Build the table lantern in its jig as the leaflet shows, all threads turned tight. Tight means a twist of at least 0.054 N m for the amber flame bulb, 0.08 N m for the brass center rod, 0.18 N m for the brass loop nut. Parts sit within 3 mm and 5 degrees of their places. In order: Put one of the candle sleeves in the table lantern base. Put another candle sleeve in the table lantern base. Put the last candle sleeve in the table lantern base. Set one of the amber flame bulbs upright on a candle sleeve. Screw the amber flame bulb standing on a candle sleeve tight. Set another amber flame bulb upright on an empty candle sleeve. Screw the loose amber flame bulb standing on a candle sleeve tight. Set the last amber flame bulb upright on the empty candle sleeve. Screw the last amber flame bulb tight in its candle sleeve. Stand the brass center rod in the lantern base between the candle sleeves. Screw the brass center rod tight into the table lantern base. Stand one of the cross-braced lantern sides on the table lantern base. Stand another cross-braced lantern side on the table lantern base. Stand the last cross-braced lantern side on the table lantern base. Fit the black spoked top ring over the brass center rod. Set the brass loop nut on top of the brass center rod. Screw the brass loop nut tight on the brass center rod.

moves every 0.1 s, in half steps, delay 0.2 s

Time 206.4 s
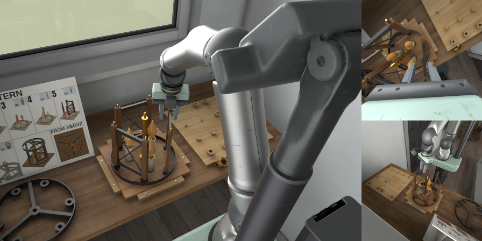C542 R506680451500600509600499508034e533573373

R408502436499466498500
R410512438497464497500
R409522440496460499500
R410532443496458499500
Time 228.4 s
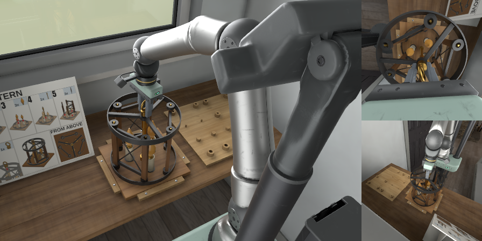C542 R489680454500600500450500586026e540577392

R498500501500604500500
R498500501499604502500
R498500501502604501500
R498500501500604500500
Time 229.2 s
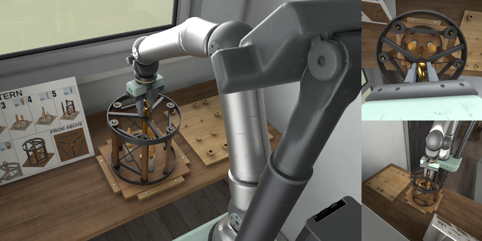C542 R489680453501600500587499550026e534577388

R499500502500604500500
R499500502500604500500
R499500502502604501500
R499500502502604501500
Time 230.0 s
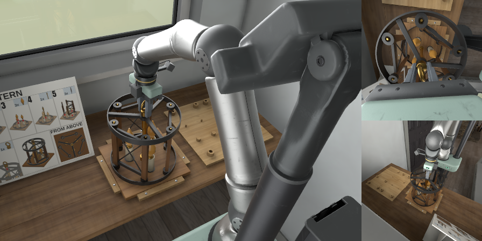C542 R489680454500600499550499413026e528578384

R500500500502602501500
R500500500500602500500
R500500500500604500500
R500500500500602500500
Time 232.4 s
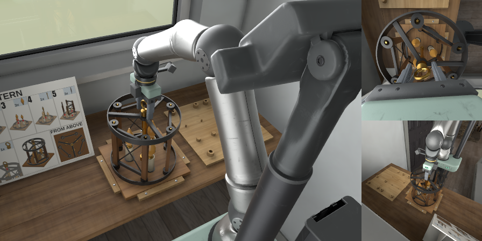C542 R489680454500600500574500432052e530578385

R500500500500394500500
R500500500500394500500
R500500500500392500500
R500500500501392498500
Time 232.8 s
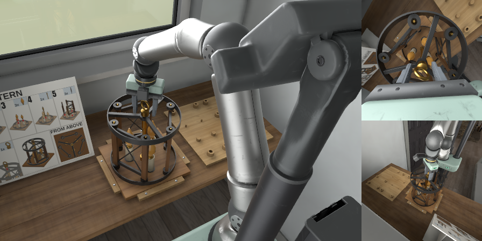C542 R489680454500600500600500506052e533577388

R500500500501394498500
R500500500500394500500
R502500501500392500500
R500500500500394500500
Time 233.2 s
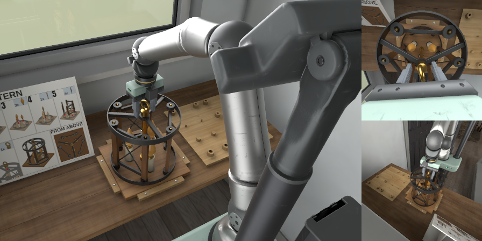C542 R489680454500600500564500577052e536577390

R498500499500394500500
R500500500500392500500
R502500501500394500500
R500500500500394500500
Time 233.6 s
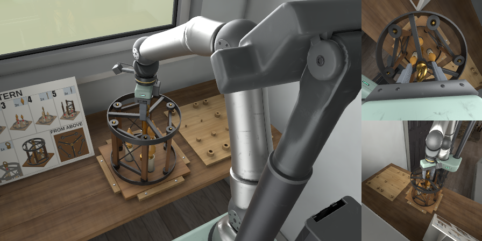C542 R489680454500600500488500599052e539577392

R500500500501392498500
R500500500500392500500
R500500500500394500500
R500500500500394500500
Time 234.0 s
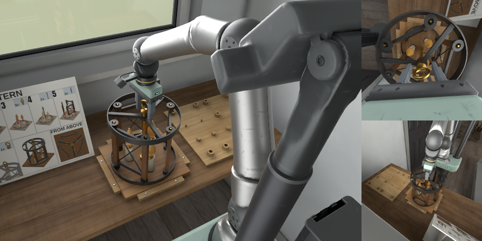C542 R489680454500600500419500559052e542578394

R498500499500394500500
R500500500500396500500
R500500500500410500500
R500502500500430500500
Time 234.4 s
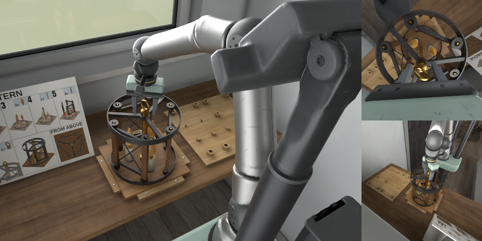C542 R489680454500600500401500483052e545578397

R500502500500460500500
hold
hold
R500500500500502500460
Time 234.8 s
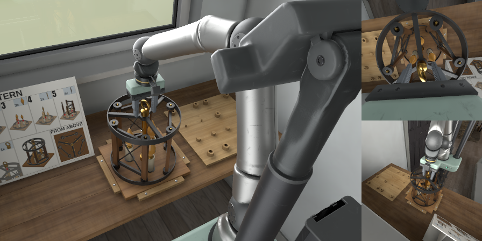C542 R489680454500600500413500452052e547579399

R500498500500502500460
R500498500500500500468
hold
hold
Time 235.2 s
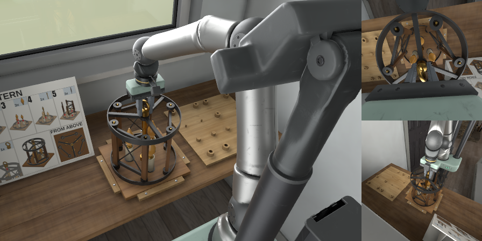C542 R489680454500600500412500452026e547579398

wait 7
R500498500500528500500
R500498500500558500500
R500498500500582500500
R500498500499598502500
R500498500502606501500
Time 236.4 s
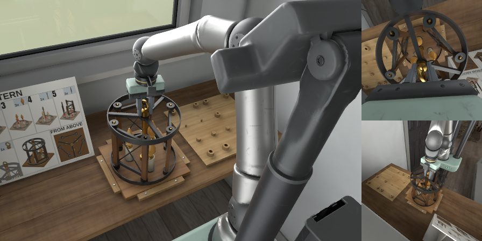C542 R489680454500600500402500479026e545578397

R498498499500608500500
R500498500500608500500
R500498500500606500500
R498498499500606500500
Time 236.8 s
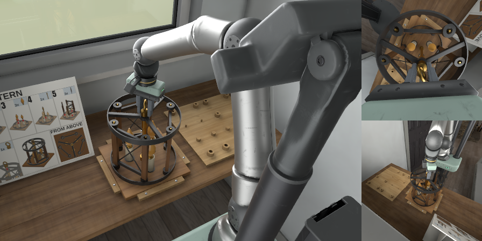C542 R489680454500600500417500556026e542578394

R498498499500608500500
R498498499500608500500
R498498499500606500500
R498498501500606500500
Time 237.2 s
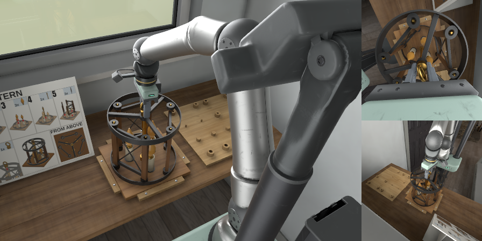C542 R489680454500600500484500599026e539577392

R498496501500606500500
R498496501502606501500
R498496501502608501500
R499498502500608500500
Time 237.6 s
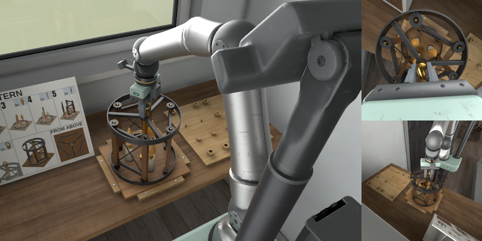C542 R489680453501600500560500580026e536577390

R499498502500606500500
R499498502502606501500
R499498502502608501500
R499498502500608500500
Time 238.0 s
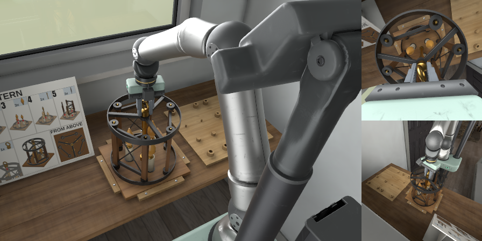C542 R489680453501600499599499512026e533577388

R499498502500608500500
R499496502500606500500
R499496502500606500500
R499496502502608501500
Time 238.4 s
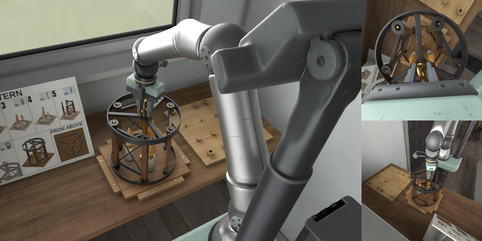C542 R489680453500600499577499436026e530578386

R499496502502608501500e480502484
R500496500500606500500
R500498500500606500500
R502498501500608500500
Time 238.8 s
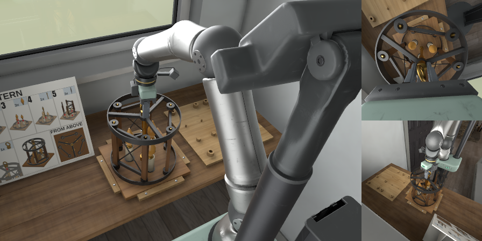C542 R489680454500600499506499400026e525578383

R500498500500604500500
R500496500500590500500
R500496500500570500500
R500496500500540500500
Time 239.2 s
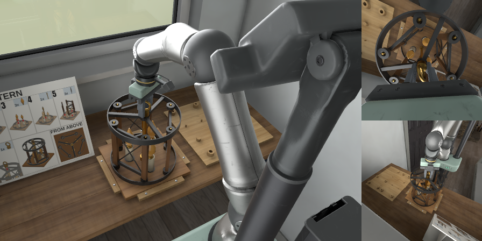C542 R489680454500600500434500425026e522579380

R500496500500512500526
hold
R500496500500500500500
hold
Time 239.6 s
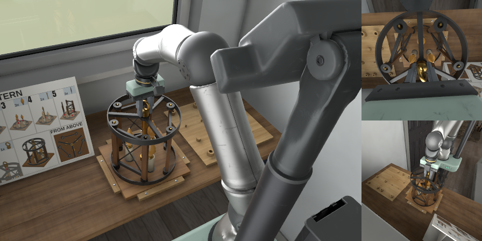C542 R489680454500600500417500444039e521579380

R501502498500496500500
R501502498500472500500
R500500500500442500500
R500500500500416500500
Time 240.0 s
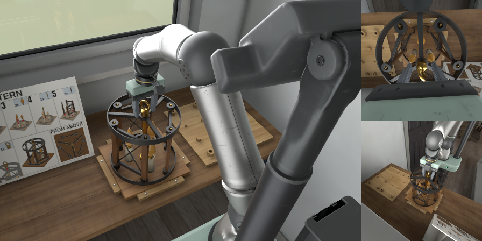C542 R489680454500600500419500441052e521579380

R500500500500400500500
R502500501500394500500
R500500500500392500500
R500500500500392500500
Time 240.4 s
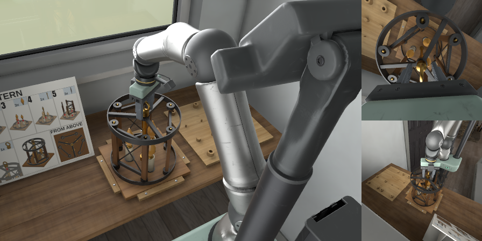C542 R489680454500600500473500404052e525578382

R500500500500392500500
R500500500500392500500
R500500500500390500500
R500500500500390500500
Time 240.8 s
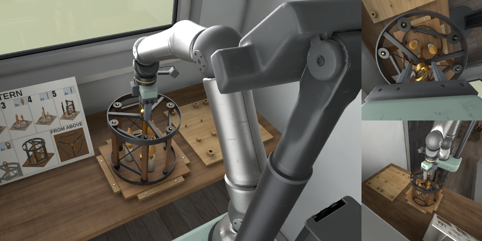C542 R489680454500600500552500414052e529578385

R500500500500392500500
R500500500500392500500
R500500500500392500500
R502500501500392500500
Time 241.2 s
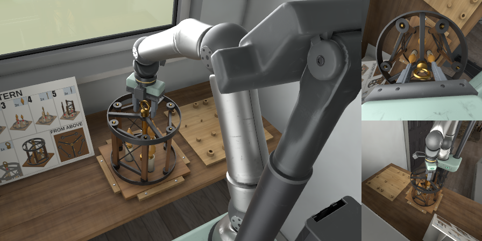C542 R489680454500600500598500480052e532577387

R500500500500392500500
R500500500501392498500
R500500500501392498500
R500500500500392500500
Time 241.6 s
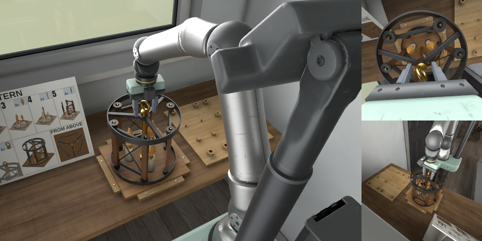C542 R489680454500600500581500558052e535577389

R500500500500392500500
R500500500500392500500
R500500500500390500500
R500500500500390500500
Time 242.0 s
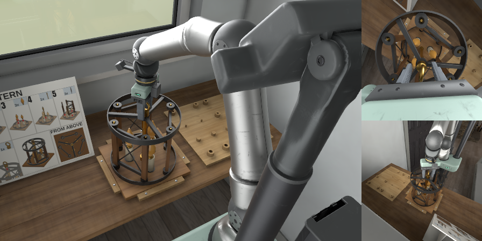C542 R489680454500600500512500599052e538577392

R500500500500392500500
R500500500500392500500
R502500501500392500500
R500500500500392500500
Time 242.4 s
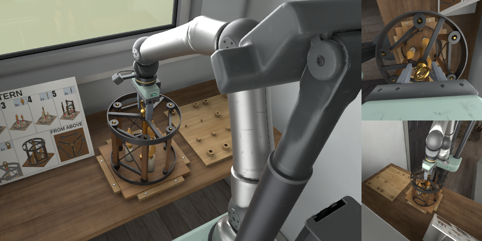C542 R489680454500600500435500576052e542578394

R500500500500392500500
R500500500500392500500
R500500500500394500500
R500500500500408500500
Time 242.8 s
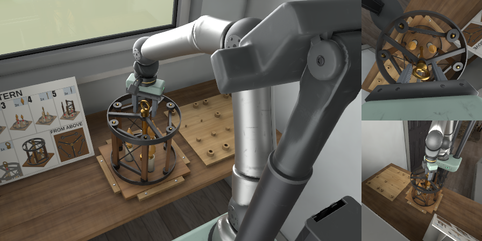C542 R489680454500600500400500504052e545578397

R500500500500430500500
R500500500500460500500
hold
hold
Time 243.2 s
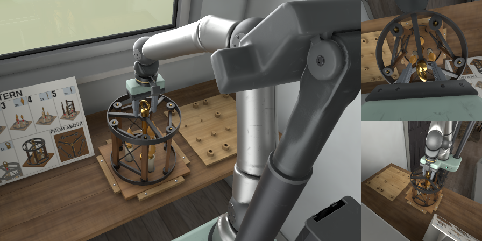C542 R489680454500600500416500446052e548579399

R500500500
R500500500500500500460
R500500500500500500460
R500500500500500500460
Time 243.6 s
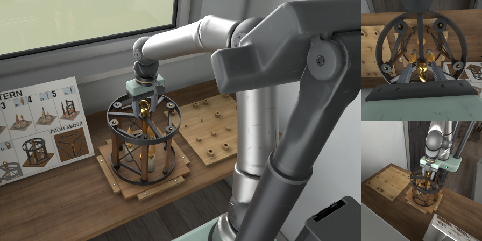C542 R489680454500600500417500444042e548579399

R500500500500500500490
R500500500500500500490
R500500500500500500490
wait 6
R500502500
hold
hold
R500502500500528500500
R500502500500560500500
R500502500500586500500
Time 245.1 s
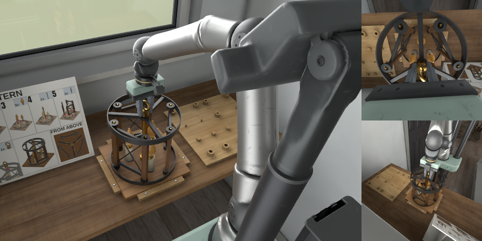C542 R489680454500600500416500446026e547579399

R500502500500600500500
R500502500500606500500
R500502500500608500500
R500502500500610500500
